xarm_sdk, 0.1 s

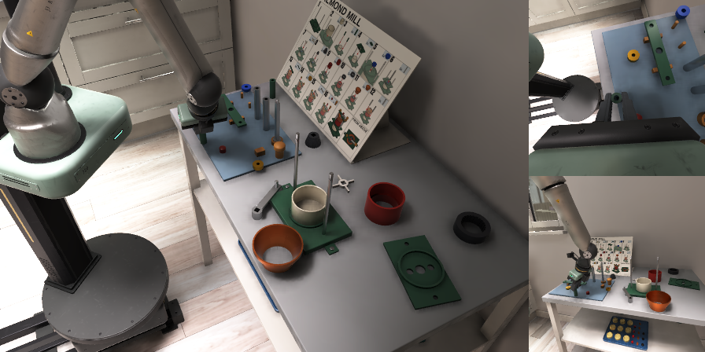R 337 205 64, -32 39 -87, 78 63 0, 17. Camera 821 -591 806, -26 66 -71, 93 36 -1
arm.set_servo_cartesian([336.6, 205.1, 63.9, -179.8, -30.0, 128.7])
arm.set_gripper_position(129)

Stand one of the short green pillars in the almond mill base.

arm.set_servo_cartesian([357.5, 198.1, 86.5, -179.8, -30.0, 128.0])
arm.set_gripper_position(2)
